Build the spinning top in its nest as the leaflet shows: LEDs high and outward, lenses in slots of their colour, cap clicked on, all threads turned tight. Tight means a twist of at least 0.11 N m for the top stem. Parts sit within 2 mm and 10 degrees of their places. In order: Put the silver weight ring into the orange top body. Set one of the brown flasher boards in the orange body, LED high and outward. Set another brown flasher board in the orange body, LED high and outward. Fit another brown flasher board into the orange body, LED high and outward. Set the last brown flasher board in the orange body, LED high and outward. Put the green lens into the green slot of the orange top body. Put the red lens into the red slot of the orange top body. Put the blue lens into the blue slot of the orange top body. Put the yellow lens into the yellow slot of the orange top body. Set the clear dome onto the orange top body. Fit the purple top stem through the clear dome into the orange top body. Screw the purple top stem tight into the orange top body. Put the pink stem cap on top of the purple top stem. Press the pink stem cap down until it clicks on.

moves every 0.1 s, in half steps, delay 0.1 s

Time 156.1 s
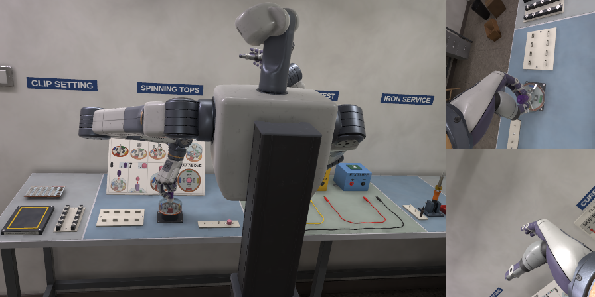C521 R526539622408488538539492592096t515488623i521606624m504606625r487607622l472604602e603618573 L463668576523593527561464571021t516472624i524437625m506434625r490457556l478458551e409591532

Lr500500501l500500501
L500500500500496500500i500498500r500500503
L501498498500480500500t499501500i500498500r500501503l501502505
L501496498500456500500r500502506l500501503
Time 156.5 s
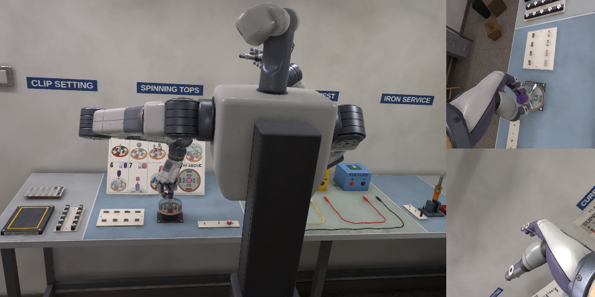C521 R526539622408488538539492592096t515488623i521606624m504606625r487607622l472604602e603618573 L463668576523593527559464572026t516474624i524434625m506432625r490457558l478459552e409591532

L503496497500426500500i499498501r500501504l501503504
L504498498500400500500r500499503l501502503
L504500498500388500500r500500502l501501503
L506500500500386500500r500500502
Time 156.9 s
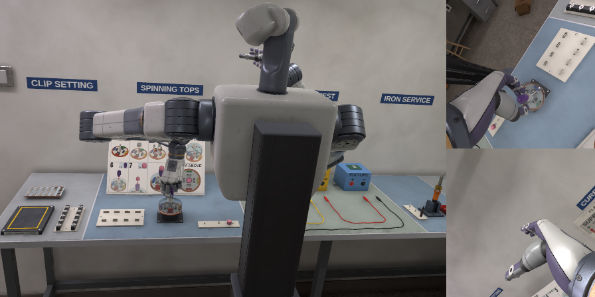C521 R526539622408488538539492592096t515488623i521606624m504606625r487607622l472604602e603618573 L463667576504593535511464593028t515475624i523432626m506432625r490458563l479462557e409593531

L504500501500386500500
L506500502500386500500r500501501l500499501e489502479
L504502501500386500500r500501501
L505500504502388501500r500501501
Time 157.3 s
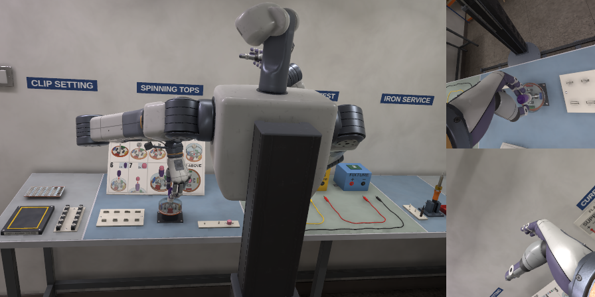C521 R526539622408488538539492592096t515488623i521606624m504606625r487607622l472604602e603618573 L463667576477593527440464571028t515475624i523432626m506432625r490459565l479461559e408596528

L502500504500388500500
L500500506501386498500
L500500506501386498500
L500500506500384500500e487494473
